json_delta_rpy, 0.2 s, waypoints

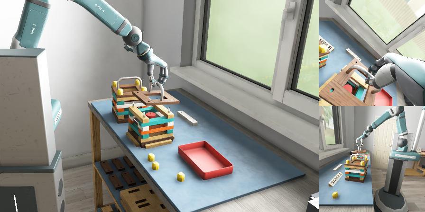R 252 -478 264, -1 -1 -100, 37 -93 0, 6, tips 15 36 124, 24 57 125, 7 57 125. Base. Camera -1079 -396 714, 92 -7 -38, -6 -100 3

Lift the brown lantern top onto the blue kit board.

{"arm": {"position": {"x": 4.4, "y": -37.7, "z": -1.7}, "rotation": {"roll": 0.0, "pitch": 0.0, "yaw": -0.8}, "grip": 0.04, "thumb": {"thumb_x": 0.0, "thumb_y": 2.1, "thumb_z": 0.0}, "index": {"index_x": -0.3, "index_y": 0.1, "index_z": -0.4}, "middle": {"middle_x": -0.1, "middle_y": -0.1, "middle_z": 0.4}}}
